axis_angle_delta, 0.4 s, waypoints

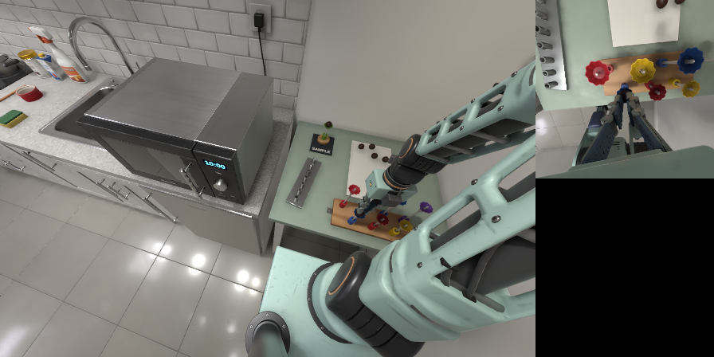R 315 -79 141, 0 0 -100, 16 -99 0, 10. Camera -14 155 722, 51 15 -85, 29 -96 0

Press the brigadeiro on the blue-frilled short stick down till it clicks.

position: -0.1 0.1 -0.8
